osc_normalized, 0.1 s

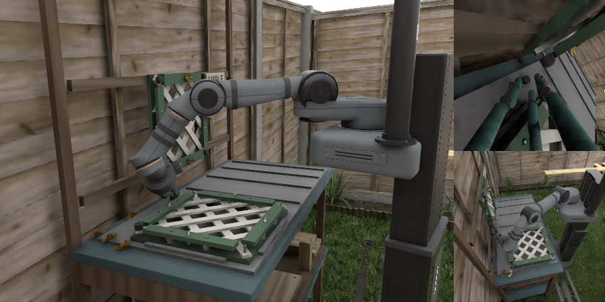R 633 212 56, 44 -71 -56, 29 -47 83, 35. Base. Camera -268 1095 476, 58 -78 -22, -80 -60 -1

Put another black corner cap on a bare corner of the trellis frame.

[0.003, -0.004, 0.000, 0.000, 0.000, 0.000, 0.46, 0.000, 0.000, 0.000]
